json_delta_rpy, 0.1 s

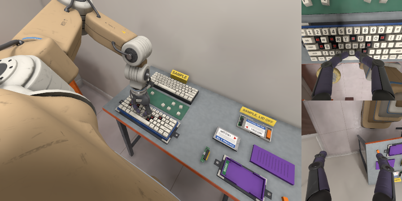R 326 -426 220, 0 0 -100, 0 100 0, 126, tips 0 -74 146, 0 74 147. L 276 353 53, 0 0 -100, 23 -97 0, 15, tips 0 16 146, 0 -16 147. Base. Head 48 50. Camera 69 57 570, 43 48 -77, 74 -67 0

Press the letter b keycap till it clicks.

{"left": {"position": {"x": 0.2, "y": -0.3, "z": 0.7}, "rotation": {"roll": 0.0, "pitch": 0.0, "yaw": -0.2}, "grip": 0.05, "thumb": {"thumb_x": 0.0, "thumb_y": -2.2, "thumb_z": 0.0}, "index": {"index_x": 0.0, "index_y": 2.9, "index_z": 0.1}}}
